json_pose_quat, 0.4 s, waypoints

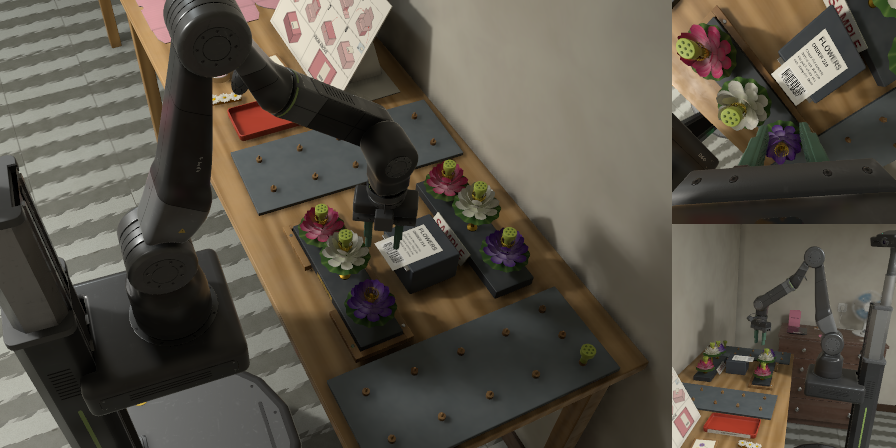R 455 -58 972, 0 0 -100, 89 -45 0, 40. Base. Camera 65 -868 2060, 23 61 -76, 94 -34 0
{"arm": {"position": [0.455, -0.058, 0.972], "rotation": [0.002, -0.852, -0.523, -0.001], "gripper": 0.040}, "base": [0.000, 0.000, 0.000]}

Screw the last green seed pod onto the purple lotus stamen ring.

{"arm": {"position": [0.524, -0.127, 0.961], "rotation": [0.001, -0.668, -0.745, -0.002]}}
